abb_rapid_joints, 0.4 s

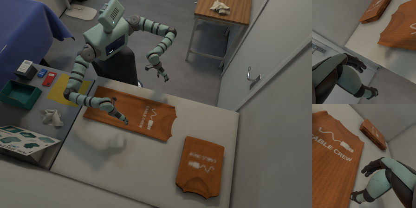R joints 57 73 -27 96 93 -82 43, 609 -345 107, -1 0 -100, 98 19 -1, 51, tips 13 7 104, 18 71 106, 3 71 105. L joints 93 49 -65 109 93 -116 126, 564 90 123, -1 0 -100, -98 -20 1, 52, tips 13 -7 105, 18 -71 105, 3 -71 105. Torso joints 156. Base. Camera 1074 -485 1315, -30 30 -91, 70 72 1
T_ROB_R: MoveAbsJ [56.5,73.0,-27.3,95.6,93.3,-81.9,43.4], vmax, fine, tool0;
T_ROB_R: g_MoveTo 51.5;
T_ROB_R: Set_thumb [12.7,7.2,104.2];
T_ROB_R: Set_index [17.9,71.3,105.7];
T_ROB_R: Set_middle [3.4,71.3,105.2];
T_ROB_L: MoveAbsJ [93.2,49.2,-64.6,108.6,93.2,-116.1,125.9], vmax, fine, tool0;
T_ROB_L: g_MoveTo 51.6;
T_ROB_L: Set_thumb [12.7,-7.2,104.6];
T_ROB_L: Set_index [17.9,-71.4,105.2];
T_ROB_L: Set_middle [3.4,-71.5,105.2];
Set_torso [156.4];
Set_base [0.0,0.0,0.0];

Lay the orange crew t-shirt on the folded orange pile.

T_ROB_R: MoveAbsJ [53.1,73.8,-25.1,95.3,95.3,-78.6,34.9], vmax, fine, tool0;
T_ROB_R: g_MoveTo 51.6;
T_ROB_R: Set_thumb [12.7,7.4,104.1];
T_ROB_R: Set_index [17.9,71.1,105.7];
T_ROB_R: Set_middle [3.4,71.0,105.3];
T_ROB_L: MoveAbsJ [101.1,37.1,-72.3,104.4,98.6,-122.6,144.1], vmax, fine, tool0;
T_ROB_L: g_MoveTo 51.8;
T_ROB_L: Set_thumb [12.8,-7.4,104.6];
T_ROB_L: Set_index [17.9,-71.2,105.2];
T_ROB_L: Set_middle [3.4,-71.3,105.2];
Set_base [-0.1,-0.1,0.0];
